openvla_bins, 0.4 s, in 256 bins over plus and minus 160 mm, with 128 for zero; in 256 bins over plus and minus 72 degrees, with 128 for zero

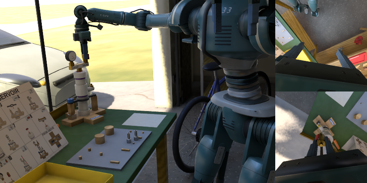R -253 -171 1702, 6 96 26, 40 22 -89, 24. L 239 -156 880, 6 96 27, 48 21 -85, 110. Base. Camera 579, -6 -96 -26

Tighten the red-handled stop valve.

129 128 128 128 129 128 121 128 128 128 128 128 128 255 128 128 128
